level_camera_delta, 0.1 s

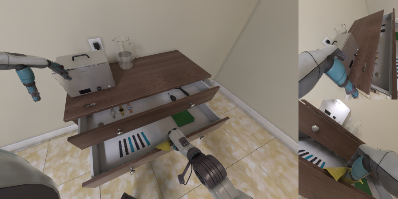R 118 605 228, -16 91 39, -36 -42 83, 0, tips 21 43 154, 25 66 155, 8 56 79. L -417 303 340, 0 100 0, -38 0 -93, 119, tips 21 13 152, 30 -130 154, 6 -130 154. Camera 1237, 0 75 66, 100 0 0

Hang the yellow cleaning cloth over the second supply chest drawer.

R508508480513500506500t502518494i503484494m500500500 L500500500500500500500
